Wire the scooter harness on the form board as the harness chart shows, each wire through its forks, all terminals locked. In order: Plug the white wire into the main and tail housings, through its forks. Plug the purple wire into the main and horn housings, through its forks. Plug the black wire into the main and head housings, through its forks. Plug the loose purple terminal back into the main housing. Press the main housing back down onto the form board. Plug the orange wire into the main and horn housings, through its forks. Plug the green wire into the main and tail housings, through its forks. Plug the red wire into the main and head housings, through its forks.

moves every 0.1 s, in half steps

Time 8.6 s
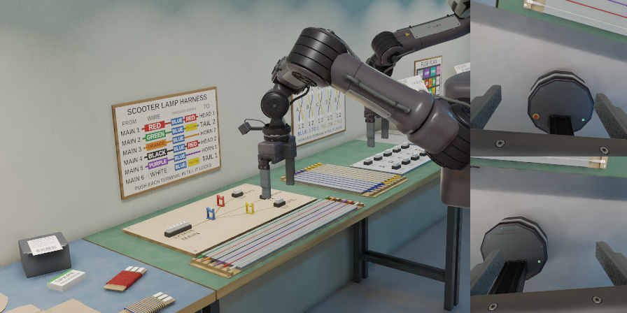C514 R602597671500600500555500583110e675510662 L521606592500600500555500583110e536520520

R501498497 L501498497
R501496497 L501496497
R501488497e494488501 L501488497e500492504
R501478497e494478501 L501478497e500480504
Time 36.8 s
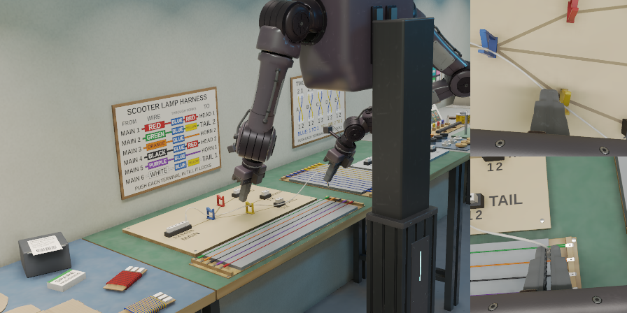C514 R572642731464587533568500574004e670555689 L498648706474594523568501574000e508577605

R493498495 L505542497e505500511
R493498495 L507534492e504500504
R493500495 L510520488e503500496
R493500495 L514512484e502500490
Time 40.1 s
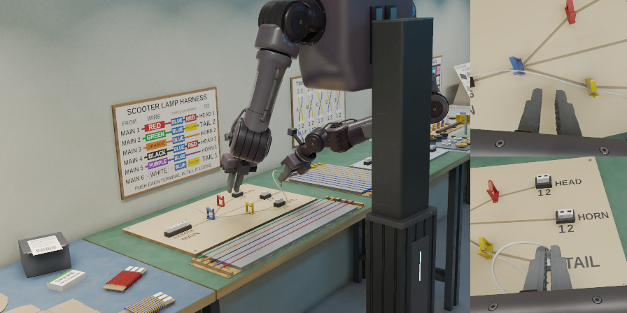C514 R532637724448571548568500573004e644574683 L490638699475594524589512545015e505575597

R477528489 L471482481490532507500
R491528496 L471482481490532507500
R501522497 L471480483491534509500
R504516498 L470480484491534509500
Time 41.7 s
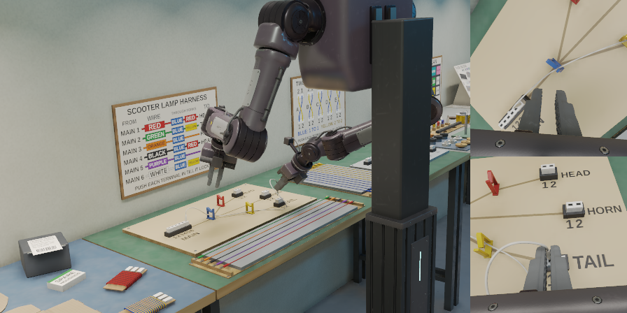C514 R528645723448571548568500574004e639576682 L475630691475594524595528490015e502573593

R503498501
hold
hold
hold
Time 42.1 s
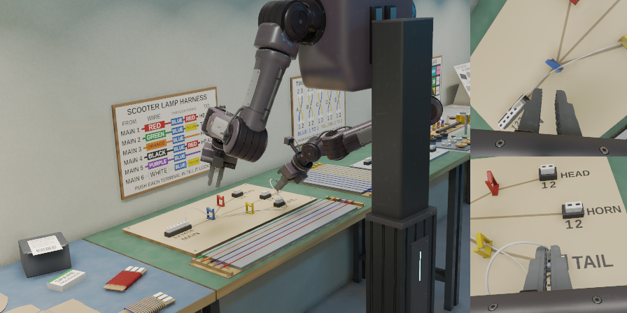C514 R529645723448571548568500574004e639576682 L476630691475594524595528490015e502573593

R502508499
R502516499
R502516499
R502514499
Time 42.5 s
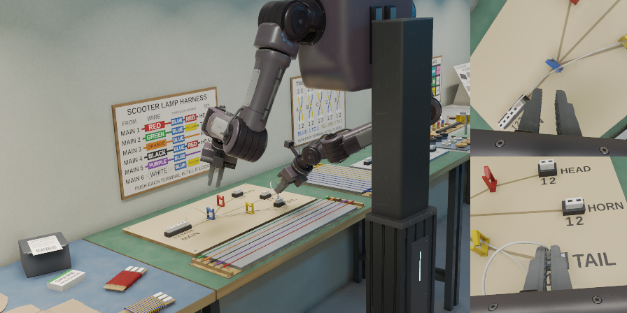C514 R529648723448571548568500573004e638576682 L476629691475594524595528490015e502573593

R502516499
R504518498
R505524497
R505530497
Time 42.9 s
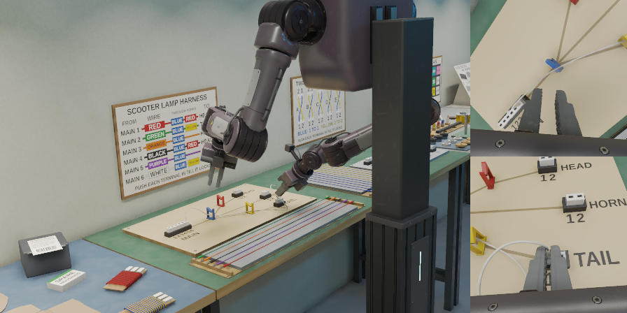C514 R529651723447570549568500573004e637576682 L476629691475594524595528490015e502573593

R507526496499500498500
R505516497
R505506497e500500509
R504496498
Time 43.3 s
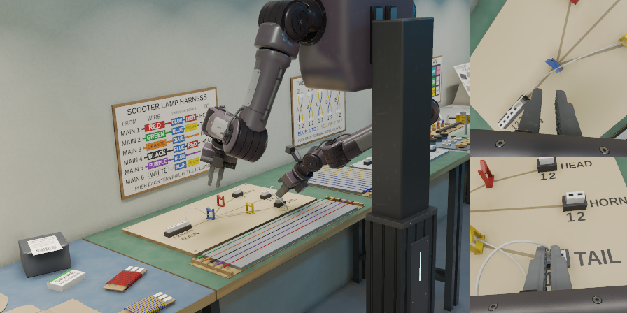C514 R529652723447570549568500573004e637576682 L476630691475594524595528490015e502573593

R502494499
hold
hold
hold
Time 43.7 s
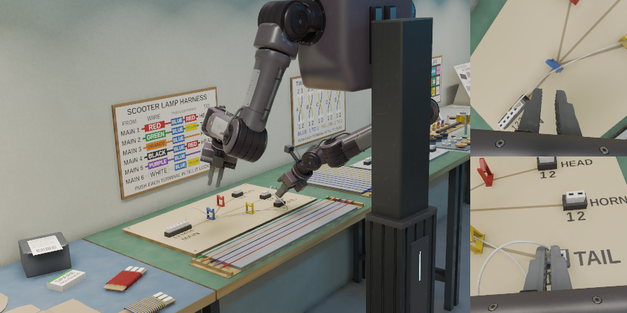C514 R529652723448571548568500573004e637576683 L476629691475594524595528490015e502573593

R502498499
R502500499500500500510
R502500499500500500505
hold
hold
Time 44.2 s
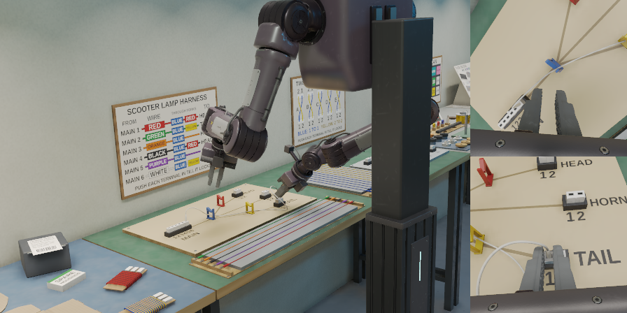C514 R529652723448571548568500573013e637576683 L476629691475594524595528490015e502573593

hold
hold
hold
R511488490 L504500485497506508500
R522474482502498499500 L503502470493512517500
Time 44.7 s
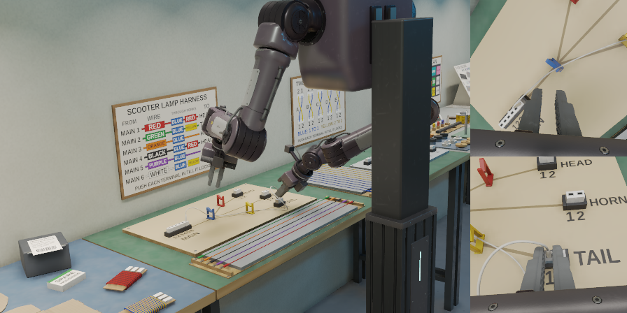C514 R529651722448571548568500573009e638576682 L476630690473593523595530488015e500572591

R531470482503492487500 L505504455491516522500
R536470487505484478500 L505504448488518526500
R534476492505480473500 L505506444487520529500
R532484497504480471500 L505506446489520528500
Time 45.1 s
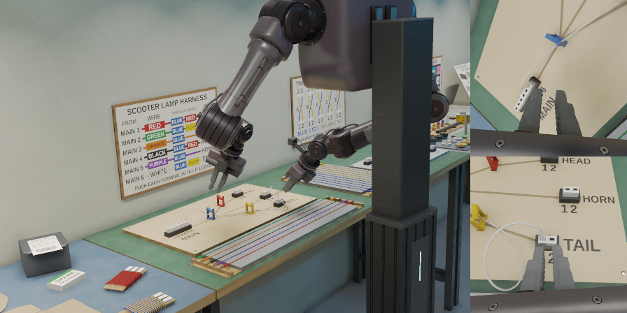C514 R536645719454576545559489580009e645573685 L477631680458589520584546473015e484560584

R526486503505482473500 L504508449490516525500e434436502
R523488502504484476500 L506508454490514521500e448450512
R522490500505486478506 L510506457491514518500e453456526
R520492499504486480500 L507506456489514519500e456458537
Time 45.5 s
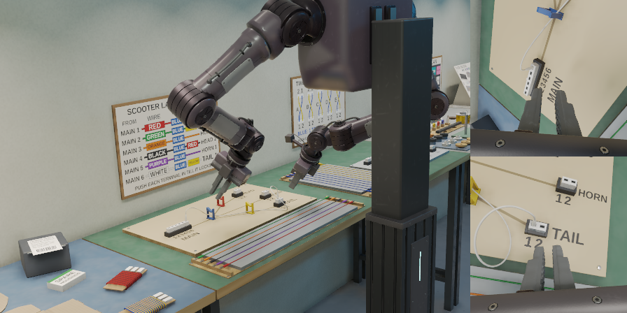C514 R542642720464583542545476586009e646572690 L477632670446582520572557460015e471547587

R521490501504486480500 L509508451489514519500e461460551
R522492500505484478500 L506510445487512518500e465464560
R524490504505482473500 L508516431478514520500
R526488503503480470500 L508520418473512518500
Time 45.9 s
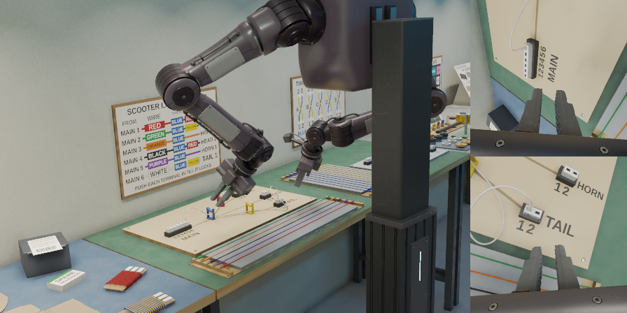C514 R546640720473587541529467590015e646571696 L478634658437575517558561446015e463538600

R528490502505480469500 L506524410469508513500
R530492501505480470500 L508526409463504507500
R531492500505478469500 L510528412462498501500
R531494500505478469500 L510528421464492495500
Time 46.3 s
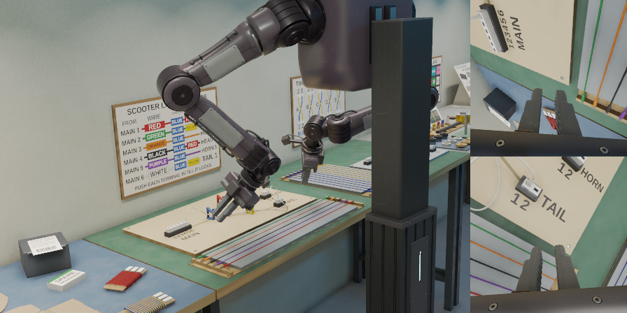C514 R552638720488591540505460591015e643569707 L479640639433574500553548430015e464541596

R530496503503480470500 L507528429467488492500
R533498504502480468500 L506526435468486489500
R532502502502480468500 L505524437470484488500
R533504504503480470500 L503526438470484488500
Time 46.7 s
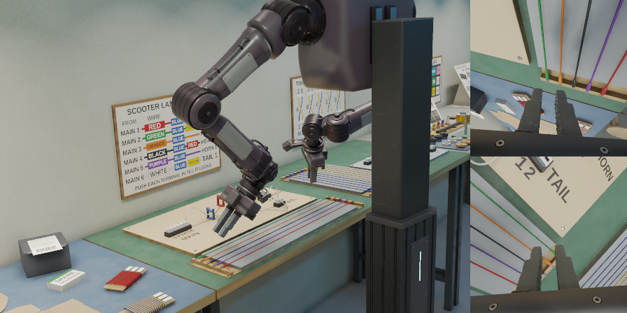C514 R559638721503591542480460589015e639566715 L480646624440576475563526427015e477549578

R535506503502480468500 L504526440470484488500
R537510502502482468500 L505524444471486490500
R537512502500482469500 L505520453476488492500
R539516503499482467500 L505514464481490494500
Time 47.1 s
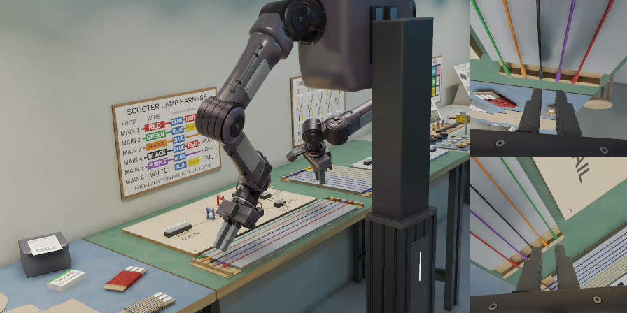C514 R567640722519587545458466584015e637564719 L480652612450572452572504431015e489556571

R541522502499482467500 L504506480
R541524502497482468500
R542526504497482468500 L501498502500500500500
R544528503499482467500 L501498502
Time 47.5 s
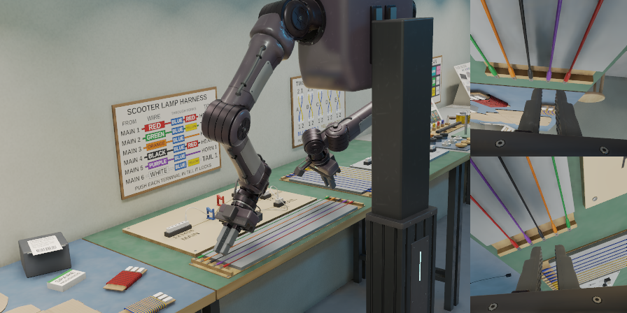C514 R576646723534581547440480577015e635565719 L481653610452571448574500432015e492558570

R544528503499482467500
R541526502498484470500
R535522503498488474500
R526516503499490480500
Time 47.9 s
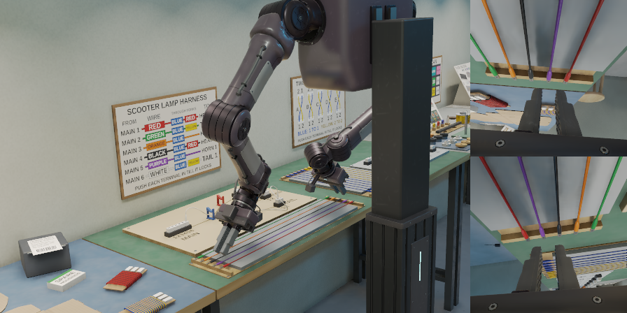C514 R584652724546572551428496569015e633567718 L481653610452571448574500432015e492558570

R513506500
hold
hold
R502514499 L502514499
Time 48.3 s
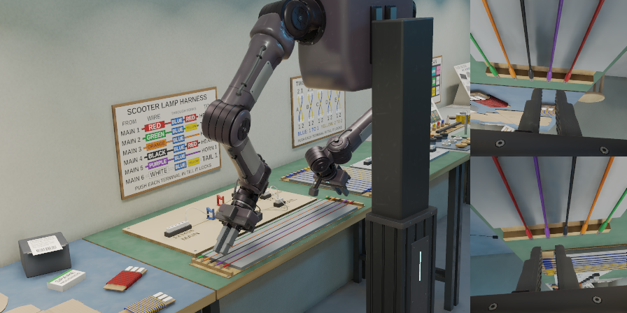C514 R586653724548570552426500568015e632567718 L481653610452571448574500432015e492558570

R502528499 L502528499
R502532499 L502530499
R502526499 L503524501
R502518499 L503516501
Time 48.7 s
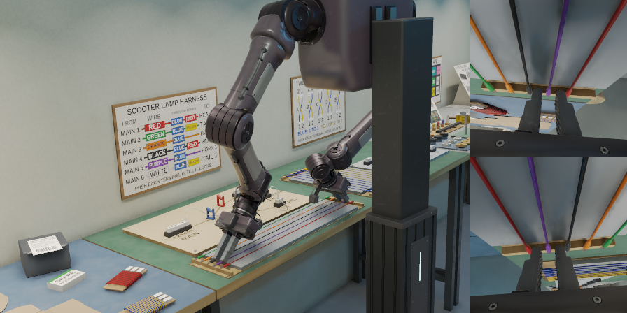C514 R586659724548570552427500568015e630569715 L480659610452571448574500432015e493560573

R502510499 L502510499
hold
R502500499
R502500499500500500485 L502498499500500500485
hold
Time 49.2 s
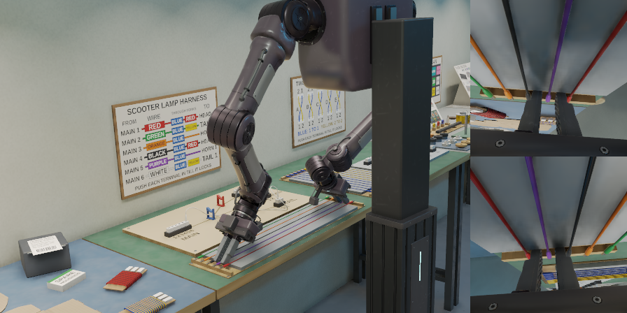C514 R586660724548571552426499568015e630570714 L480660610452571448574500432015e494561573

hold
hold
hold
hold
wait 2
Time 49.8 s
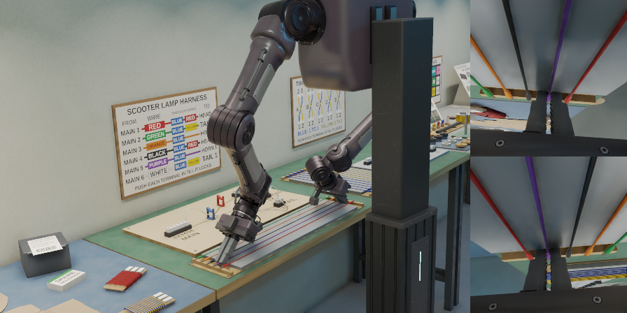C514 R586660724548571552426500568004e630570714 L480660610452571448574500432004e494561573

R500484500 L503484501
R500468500 L504470503501500502500
R496460502501502506500 L501460506508496503500
R493458508504504513500 L497456513516490505500
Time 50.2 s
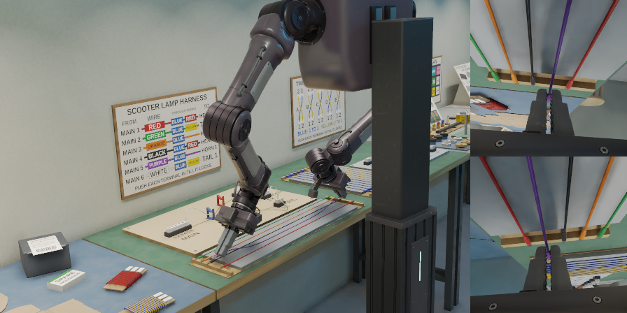C514 R585653724546572552427497568004e632568717 L480653611452573450575504434004e492558571

R489462514507506519500 L494462519522484509500
R487470520509508522500 L491470522528482511500
R488474521509510522500 L489474523529482513500
R488476521507508523500 L489476523529480513500
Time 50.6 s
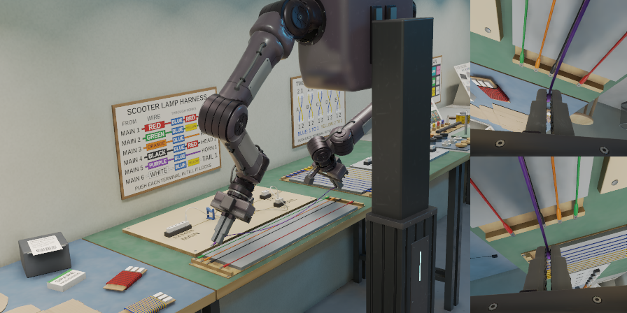C514 R582647729537575554434481572004e635563722 L478647616452578459582523448004e490554567

R487478520508508525500 L490478525529480510500
R487478520510508524500 L491480522529482510500
R487478522510508524500 L491480522530482512500
R487478522507508523500 L489480523530480512500
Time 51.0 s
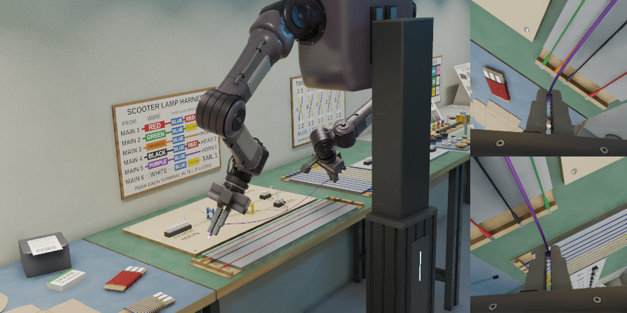C514 R579642734526578558443464574004e638558727 L476642622451582471586539468004e489551564

R487480520508508525500 L490480525529480510500
R487480520508508525500 L490480525529482510500
R487480522508508525500 L488480526530482512500
R487480522508510525500 L488482526530480512500
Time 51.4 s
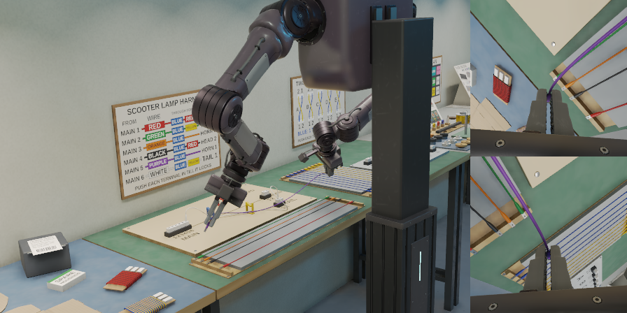C514 R575638738515578561456450575004e640553731 L473638628448584482586551491004e487548563

R484482521506510526500 L487482529529482510500e503504501
R484482526506510526500 L487484529530482507500e512508496
R484482526504510527500 L489484528530482507500e513508494
R484482526504512530500 L485484532530482507500e517508494
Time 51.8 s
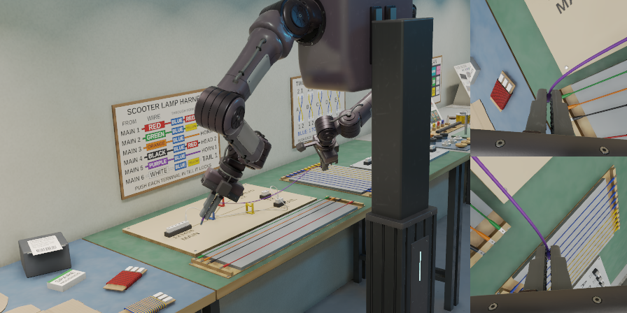C514 R571634744504578563474440576004e642550733 L470635634445583494582555515004e489549563

R481484525502514530500 L486486534532482506500e525512492
R480486528500514531500e529512472 L485488537533482504500e529514490
R479486530498514532500 L484490539532484502500
R479488530498514532500 L482492540532484502500
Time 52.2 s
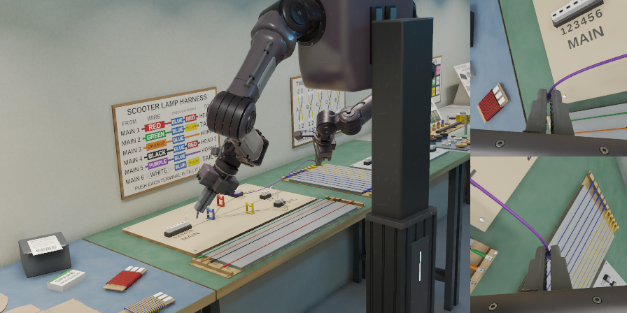C514 R567631751493578563497437578004e648552728 L466633643443582507577550539004e495552560

R478490531496516533500 L484494539531486500500
R476492532494516532500 L482496540530488498500
R476492532492516533500 L482498540530488496500
R478494531489516532500 L484500539529490495500
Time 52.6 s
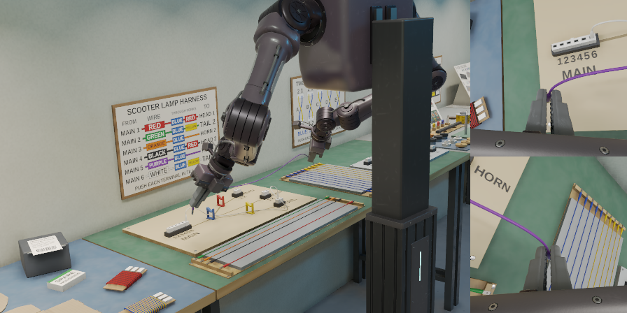C514 R562630757483578561519442579004e654555720 L462632651443580518573540555004e503556560

R479496530487514531500 L483502538526492494500
R478498529487514531500 L483502538524494495500
R478500529487516531500 L484504539525496492500
R477500529487514531500 L484506539524496490500
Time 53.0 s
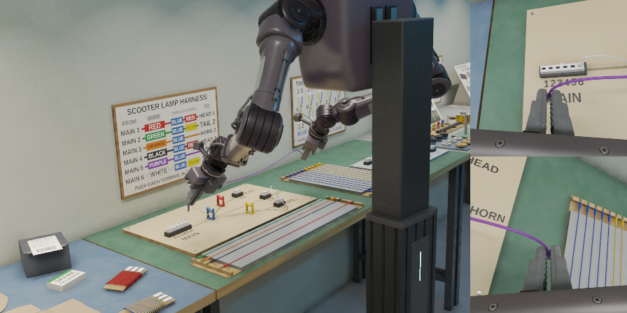C514 R556630765469578555543460581004e656559713 L457633661447578532572522566004e509560561

R475500530487514531500 L483506538524496490500
R475498530487514531500 L483504538523496493500
R477500529486514529500 L482504540523496493500
R477500529484514530500 L482506540525494492500
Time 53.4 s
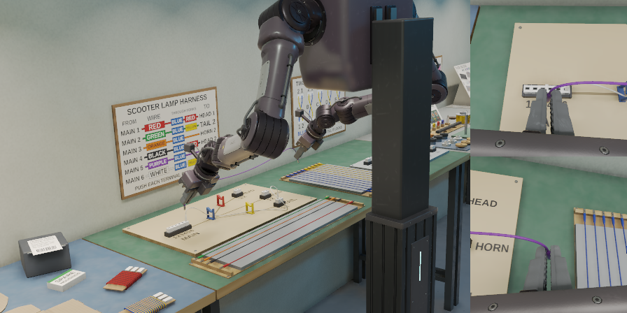C514 R550630772457575550559481578004e653563708 L453635670450575544570505571004e513565565

R477502529486514529500 L483510538525494492500
R480506528487514529500e478514495 L484514535521496494500
R487518518492510520500e479510499 L489524523513498496500
R493526508496504511500 L496534509507500496500
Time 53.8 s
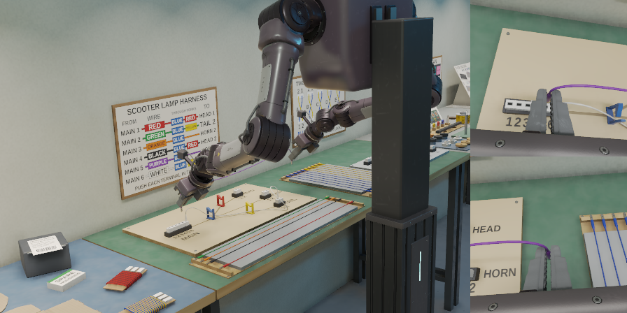C514 R546632777449571548567498574004e649566707 L450639676452571552568493573004e514568571

R498526501 L501534502504500498500
R502520499 L502526499
R502512499 L501512497
hold
